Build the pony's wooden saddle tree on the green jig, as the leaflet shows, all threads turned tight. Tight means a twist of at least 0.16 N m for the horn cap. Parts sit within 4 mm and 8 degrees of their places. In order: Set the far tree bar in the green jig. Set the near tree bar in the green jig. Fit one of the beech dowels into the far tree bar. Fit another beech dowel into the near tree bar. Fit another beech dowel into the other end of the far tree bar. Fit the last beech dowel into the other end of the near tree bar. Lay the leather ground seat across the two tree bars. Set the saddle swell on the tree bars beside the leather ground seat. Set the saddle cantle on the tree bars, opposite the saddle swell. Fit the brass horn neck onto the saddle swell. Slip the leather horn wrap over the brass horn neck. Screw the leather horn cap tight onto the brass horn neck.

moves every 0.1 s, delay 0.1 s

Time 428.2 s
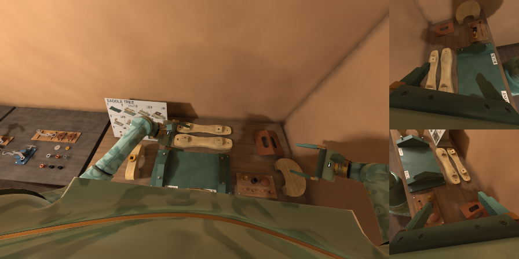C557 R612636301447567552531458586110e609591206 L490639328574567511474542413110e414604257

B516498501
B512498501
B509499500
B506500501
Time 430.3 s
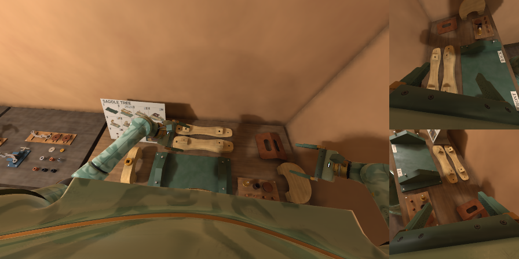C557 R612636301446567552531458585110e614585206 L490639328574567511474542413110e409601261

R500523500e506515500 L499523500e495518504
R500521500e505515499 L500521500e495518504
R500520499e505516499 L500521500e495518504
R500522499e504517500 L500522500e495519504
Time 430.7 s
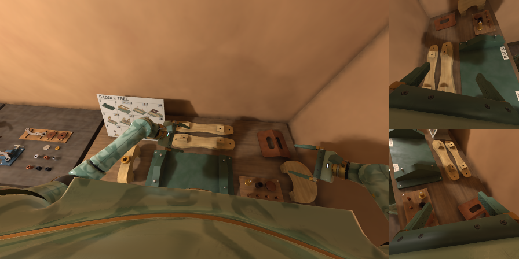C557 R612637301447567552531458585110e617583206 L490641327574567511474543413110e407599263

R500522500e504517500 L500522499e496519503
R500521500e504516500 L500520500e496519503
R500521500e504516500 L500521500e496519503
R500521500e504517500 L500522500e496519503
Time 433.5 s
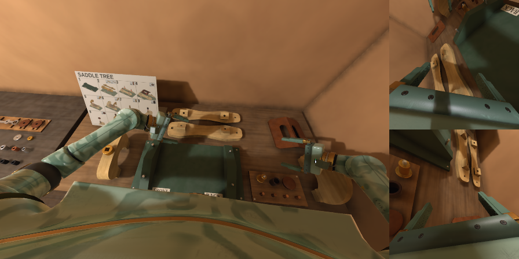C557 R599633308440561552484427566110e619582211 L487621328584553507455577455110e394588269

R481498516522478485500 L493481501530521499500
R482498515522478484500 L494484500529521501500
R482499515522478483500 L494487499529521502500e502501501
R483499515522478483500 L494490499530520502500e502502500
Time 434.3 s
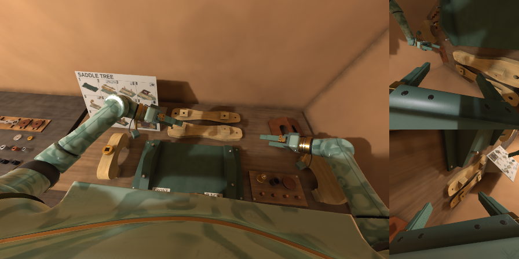C557 R584632322435559547428432486110e610593224 L482609329585553500456571555110e394587270

R485499514521478483500e488509518 L496500502529521506500
R486499514521478483500 L497502503529521506466
R486499515521478482500 L498503504528521506500
R487500515521478482466 L498505505528521507500
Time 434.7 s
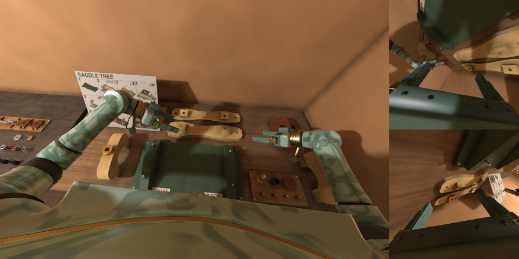C557 R577631328435561544426461445110e605596232 L481609329580560499474537589092e395587272

R487500515521478482500 L498506507528521508500
R489500515520478481500 L499506509528521508500
R489500515520478481500 L500507510527521508500
R490500516520479481500 L501508512527521509500
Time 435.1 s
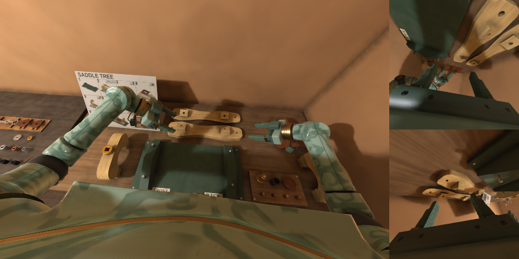C557 R572632334437566542444500417076e602597239 L480612332573568501502496600076e398588274

R490501516520479480500 L502509515527520510500e515506506
R492500516519479479500 L504510517528521511500
R492501517518479479500 L505510519527520511500
R494501518518480478500 L505510522527520512500
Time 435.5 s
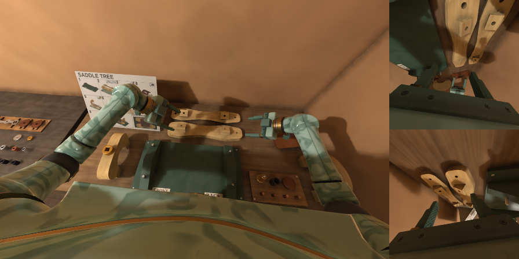C557 R568632341444571542478536410076e599598246 L481616338565576508535461585076e403590277

R494501519518480477500e490501514 L506510525527520513500
R494501519517480477500e490501514 L508511526527519514500
R496501520517481476500e491499514 L508511529527518515500
R497501521516482475500 L508511532527517516500
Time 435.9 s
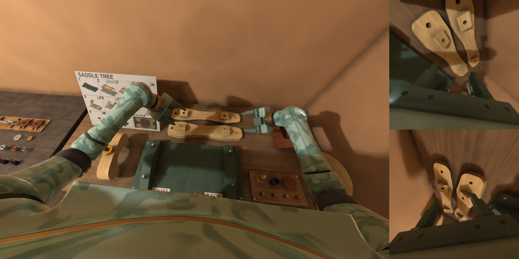C557 R565633349455577546520559421076e595597252 L484620348555581521564443551076e410591281

R497502522516483473500 L509512535527516518500
R496503524516485472500 L508514536527514519500
R494503525515487471500 L506514538527511521500
R492504525514488471500 L503516538526509523500
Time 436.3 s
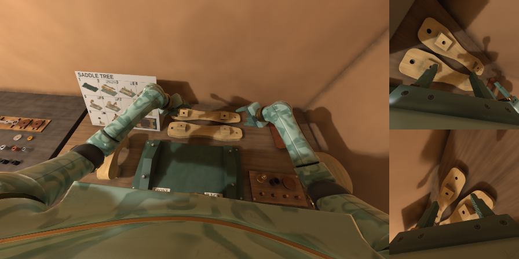C557 R564634359472579554560558445076e592596258 L488626363541581541586450512076e418592285

R487504526514488470500 L499517538525506525500
R482505526514488470500 L496519537524503525500
R475505524512487470500 L494516530521500521500
R471503521511486471500 L493513520516498516500
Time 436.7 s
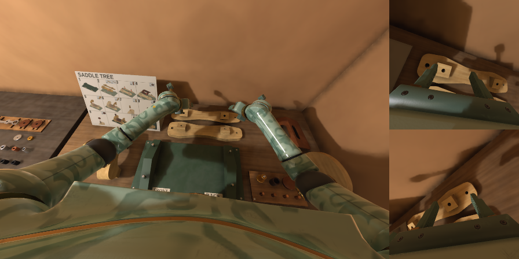C557 R560636368492576565586538466076e585595265 L488632377523574563597478491076e427591289

R473501517509488475500 L494510510509498509500
R478501511506490482500 L497509503
R488504505503495490500 L499506500
R496506502 L500504499
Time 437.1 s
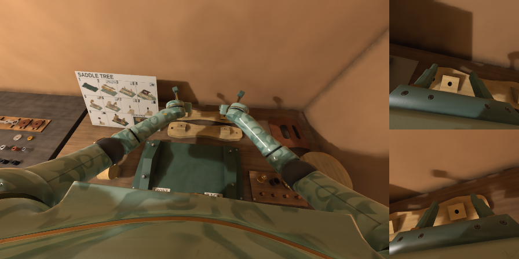C557 R549637377507565575599502489076e576594272 L486638384508564576599500490076e433592290

R500506499500500500500
R500503499
hold
hold
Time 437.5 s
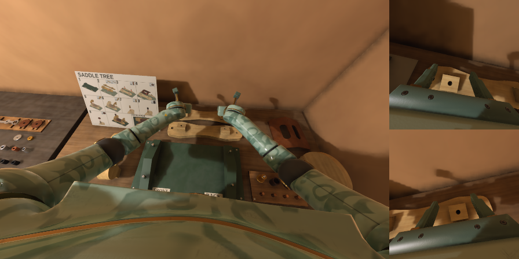C557 R548639378508564576599499490076e575594272 L486639384508564576599500490076e433592290

hold
R501510499 L499509498
R502521498 L499519497499500501500
R501526498499499500500 L500525497
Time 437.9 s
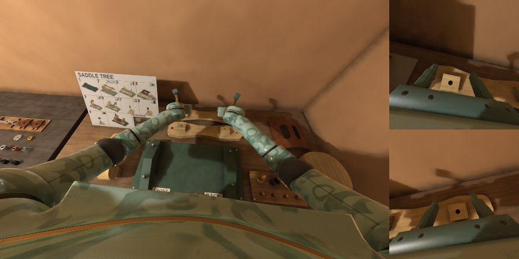C557 R548642378508564576599499490076e575594272 L486642384508564576600500490076e433592289

R500524499 L500523499
R500519500500500500500 L500519499
R499513499 L500513500
R500507499 L500508500
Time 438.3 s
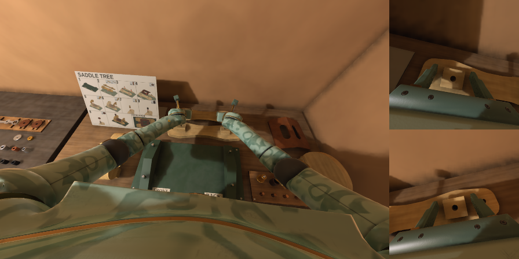C557 R548651378508565576600499490076e572594273 L485651383507565576599501490076e436593289

R500504500 L500504500
R500502500 L500501499
hold
hold
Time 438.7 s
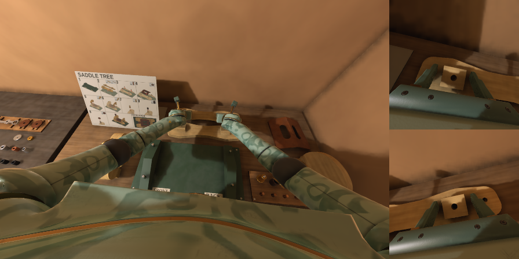C557 R548653378508565576600499490076e571593273 L486652383507565576599500490076e438593289

R500499500500500500460 L500500500500499500460
R500499500500500500460 L500500500500499500460
R500499500500500500460 L500499500500500500460
R500500499500500500490 L500499500500500500490
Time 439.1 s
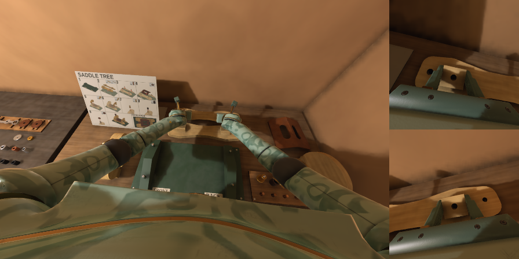C557 R548653378508565576600499490049e571593273 L486652383507565576600500491049e438593289

R500500499500500500490 L500499500500500500490
R500500499500500500490 L500499499500500500490
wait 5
R501490499 L500489499
R501480496e509504493 L500479497
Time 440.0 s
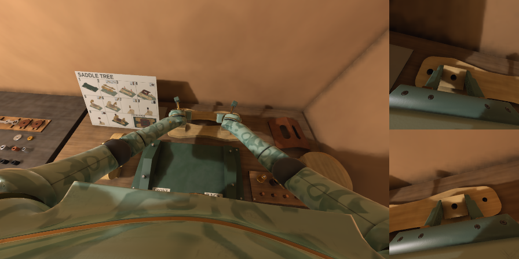C557 R548653377508565576600499490050e571594273 L486652383507565575600500490050e438593289

R501470485498500500500e515508485 L500471485498500500500
R500468471496500500500 L499468470496500500500
R498467456493499501500 L497467455494500500500
R495470445491500501500 L495470445492501501500e478515473
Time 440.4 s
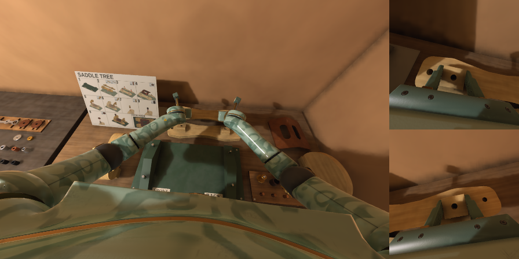C557 R548641369508568573600499490050e576597267 L486640375506568573600501491050e431594286

R491473440490500501500 L491473440490501501500
R486477440490500502500 L486477440490501501500
R481480440490499502500e487515470 L481480440489501501500
R477483440489499501500e477515470 L477483440489501501500
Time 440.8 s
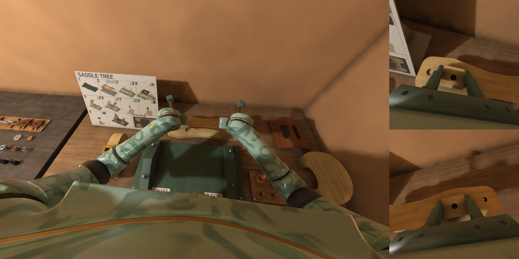C557 R543631345507578563599499490050e580603254 L481630351505578563600501490050e422600274

R471486441489499501500e468514471 L471487440489500501500
R468491444489500501500 L468492443489500501500
R471501455491500501500 L471501455491501501500e479501468
R478509469493500501500 L478508469494501501500e482498475
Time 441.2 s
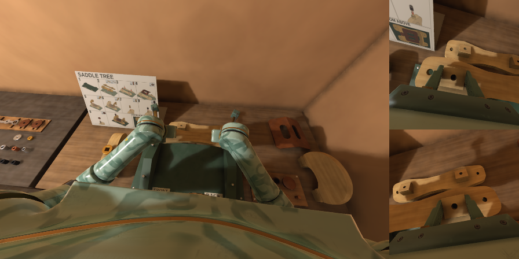C557 R531626321506586551599499490050e568609242 L469625328505586550600500490050e413603260

R489512485 L489511484e487497486
R497510495 L497509495499500501500
R500506500 L500506499
R499503500 L499503500
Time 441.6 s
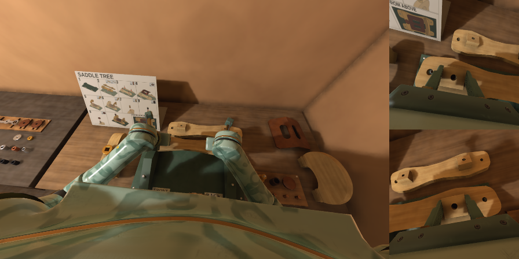C557 R527630315505588547600499490050e564610236 L465629322504588547600500490049e408602253

L499501499
hold
hold
hold
hold
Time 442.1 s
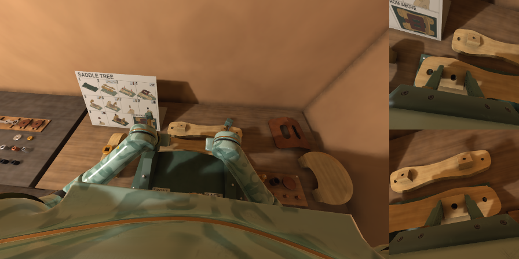C557 R527631315505588547600499490050e564610236 L465630322504588547600500491049e407602253

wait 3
R500500499 L500500499
R500502499499500500500 L500502499499501500500
R500503499 L500504500
R500504499499501500500 L500505500499501500500
